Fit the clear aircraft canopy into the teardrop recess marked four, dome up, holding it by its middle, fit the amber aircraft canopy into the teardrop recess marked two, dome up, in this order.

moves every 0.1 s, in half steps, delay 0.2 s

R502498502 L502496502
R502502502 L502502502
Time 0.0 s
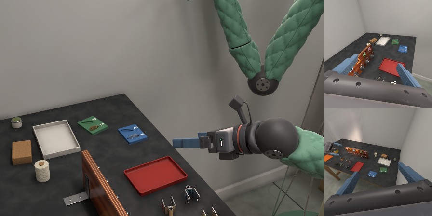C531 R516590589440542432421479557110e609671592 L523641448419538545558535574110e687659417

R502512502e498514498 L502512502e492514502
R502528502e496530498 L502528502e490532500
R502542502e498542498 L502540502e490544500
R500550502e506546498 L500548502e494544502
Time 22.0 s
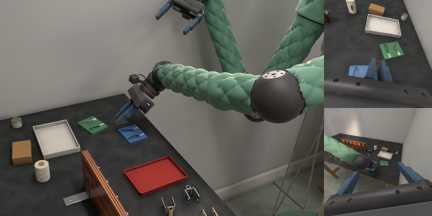C531 R515620589440542432420479557110e609701592 L478686535430569481474500597014e576604441

L544504501500516500500
L532504501500508500500
L516502500
hold
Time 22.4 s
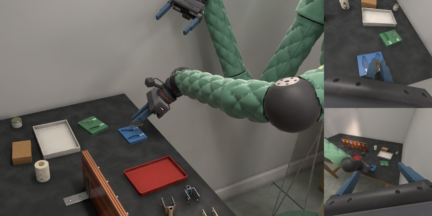C531 R516620589440542432420479557110e609701592 L489687536429570492489500599014e579604433

hold
hold
L490500498e496502510
L476504496e492502518
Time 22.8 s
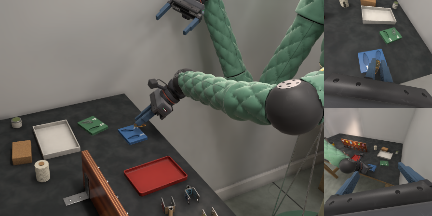C531 R515620589440542432420479557110e609701592 L490688536429570492489500599014e579605433

L468506495e492504520
L466508493
L472508494
L480506494
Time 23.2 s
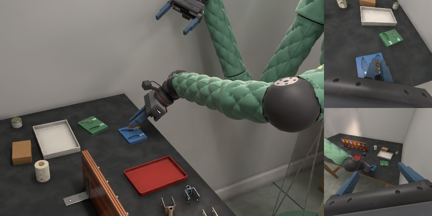C531 R515620589440542432420479557110e609701592 L483690535429570492489500599014e578605436

L488504496
L496504500
L500504500
L502504498
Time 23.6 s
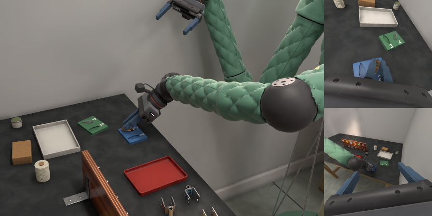C531 R515620589440542432420479557110e609701592 L480692534429570492489500599014e578606437

L502502498
L502502500
L504502500
L504502500
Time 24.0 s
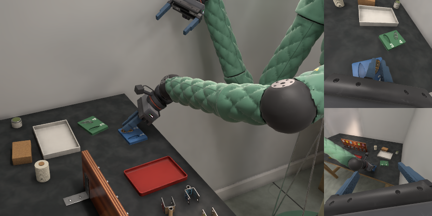C531 R515620589440542432420479557110e609701592 L479693534429570492489500599014e578607437

hold
L502498498
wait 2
L502498500500500500511
hold
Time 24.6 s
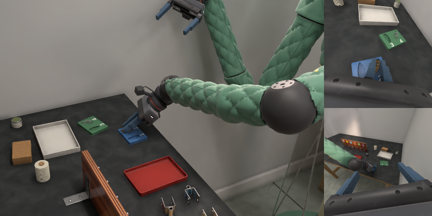C531 R516620589440542432420479557110e609701592 L479694534429570492489500599014e578608437

hold
hold
L502490498
L504480498
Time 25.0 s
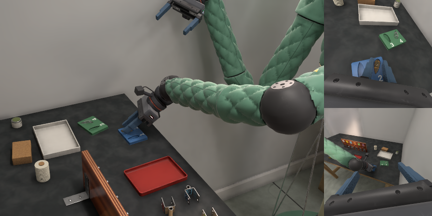C531 R515620589440542432420479557110e609701592 L479694534429570492489500599025e578608438

L508462500e496480498
L516444500e496470492
L530430503500500500540e498462484
L546418505500500500540e502460476
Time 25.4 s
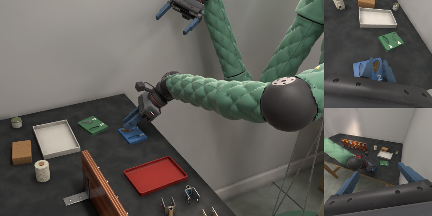C531 R515620589440542432420479557110e609701592 L481687534429570492489500599025e577603436

L556414505500500500540e504460474
L556424505500498500540e504462478
L550438505500498500540
L540454507500500500528
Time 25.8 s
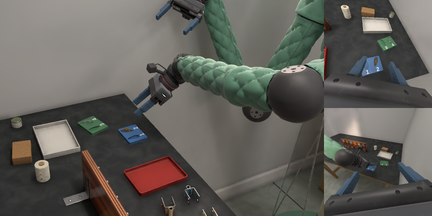C531 R516620589440542432420479557110e609701592 L491670535429570492489500599082e578593429

L526472504
L512486500
hold
hold
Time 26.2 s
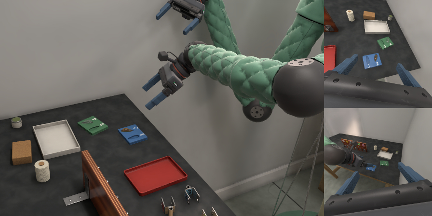C531 R515620589440542432420479557110e609701592 L497664536429570492489500599110e579590427

hold
hold
hold
hold
